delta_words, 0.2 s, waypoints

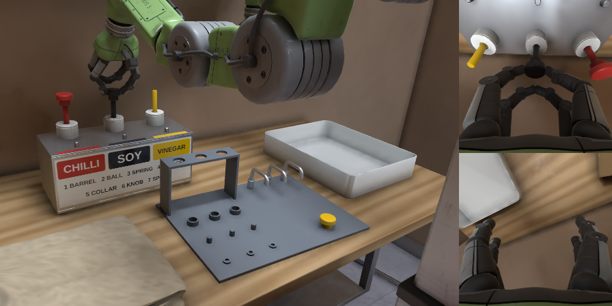R 77 243 1229, 0 100 0, -98 0 -22, 126, tips 18 -74 147, 18 74 147, -18 74 147, -18 -74 147. L -268 246 955, -27 89 36, -81 -1 -58, 26, tips 18 20 145, 18 -22 146, -18 -5 141, -18 5 141. Base. Camera 501, 3 39 92, 100 -6 0

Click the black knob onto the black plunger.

R left 3 down 2 away 2 tipaway 0 L left 1 down 7 near 1 tipnear 1 close 15t501464480i500552466m500531477r500469477 B500500500
